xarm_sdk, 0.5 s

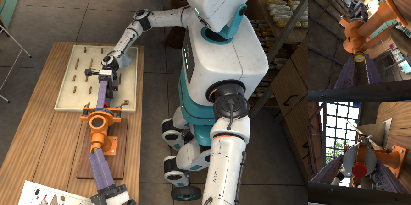R 444 134 159, 2 100 0, 0 0 -100, 88. L 447 292 160, 37 -87 33, 64 -1 -77, 27. Base. Camera 306 577 835, -6 -59 -80, -100 2 6
right.set_servo_cartesian([444.5, 134.0, 159.1, -90.1, 0.2, -1.0])
right.set_gripper_position(585)
left.set_servo_cartesian([446.7, 291.6, 159.7, -66.7, 33.6, -143.3])
left.set_gripper_position(177)
base.move(0.0, 0.0, 0.0)

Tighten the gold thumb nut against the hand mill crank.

right.set_servo_cartesian([444.1, 133.9, 159.2, -90.1, 0.2, -1.0])
right.set_gripper_position(519)
left.set_servo_cartesian([447.0, 290.6, 159.8, -67.2, 33.7, -143.5])
left.set_gripper_position(250)
